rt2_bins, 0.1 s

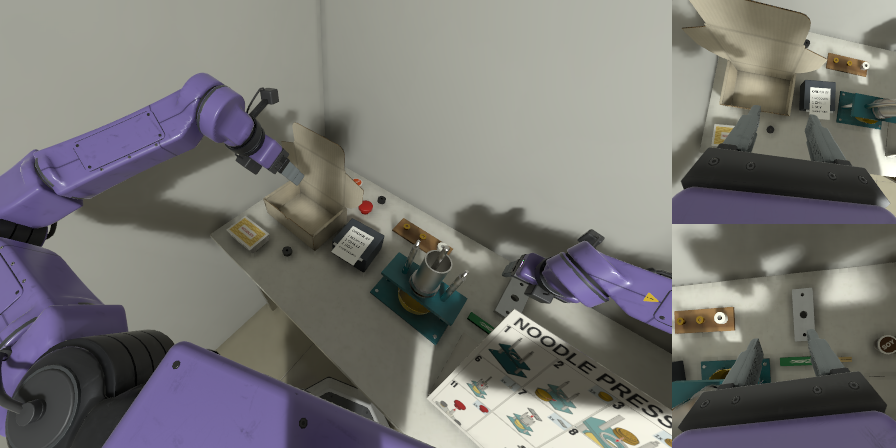R 491 -291 179, 45 -13 -89, -29 -96 0, 63. L 500 276 324, 46 -20 -87, -39 -92 0, 64. Base. Camera 121 25 693, 58 20 -79, 33 -94 0

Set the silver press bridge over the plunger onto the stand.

0 134 119 113 128 129 125 69 128 128 128 128 128 128 82 128 128 128
